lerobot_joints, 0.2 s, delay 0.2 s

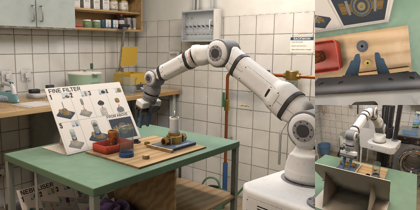R joints -6 51 61 -1 47 0, 824 74 98, 34 2 -94, 10 -99 1, 34. Torso joints 445. Camera -574 1091 441, 78 -61 -15, -62 -79 0
{"j1.pos": -5.7, "j2.pos": 51.2, "j3.pos": 61.5, "j4.pos": -0.9, "j5.pos": 47.4, "j6.pos": 0.2, "grip.pos": 31, "t1.pos": 444.9}

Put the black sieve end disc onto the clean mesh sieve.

{"j1.pos": -6.7, "j2.pos": 59.0, "j3.pos": 51.3, "j4.pos": -0.5, "j5.pos": 49.4, "j6.pos": 0.3, "grip.pos": 31, "t1.pos": 445.0}
